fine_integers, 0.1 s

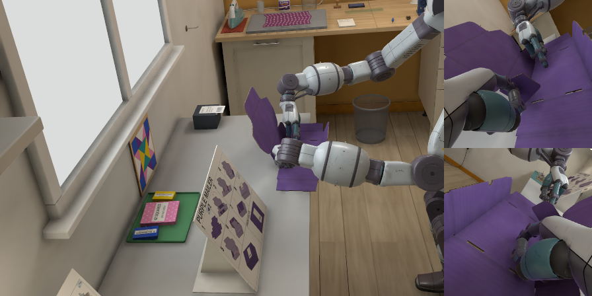R 669 -112 822, 1 15 -99, 3 99 15, 0, tips 44 96 118, 40 136 150, 7 50 81. L 698 198 858, 10 -25 -96, -34 90 -27, 0, tips 45 -96 117, 40 -134 150, 7 -50 80. Base. Camera 580 1923 1941, 17 -86 -48, -98 -13 -11
66875,-11224,82207,451,31289,2321,0,4408,9556,11752,3977,13584,14968,742,4978,8050,69843,19813,85846,-5430,30093,-4183,0,4466,-9565,11680,3989,-13423,15035,728,-4990,7992,0,0,0

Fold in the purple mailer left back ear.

67049,-11654,80979,686,31279,1434,0,4442,9543,11769,3478,11896,15544,744,4980,8039,69745,17288,85648,-5374,30151,-4243,0,4482,-9588,11758,4089,-13724,14935,725,-4992,7984,8,-17,0
